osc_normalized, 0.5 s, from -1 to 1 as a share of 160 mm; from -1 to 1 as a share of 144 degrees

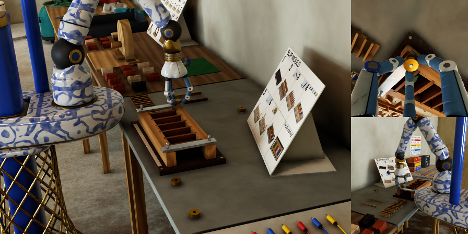R 415 2 946, 0 0 -100, 29 -96 0, 28, tips 0 -22 146, 23 13 147, -16 9 146. Base. Camera 174 -1885 1638, 12 92 -37, 99 -15 -7

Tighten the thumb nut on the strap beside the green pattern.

[-0.002, 0.010, 0.001, 0.000, 0.001, -0.143, 0.91, 0.000, 0.124, -0.062, -0.166, -0.091, -0.097, 0.149, -0.088, -0.107, 0.000, 0.000, 0.000]
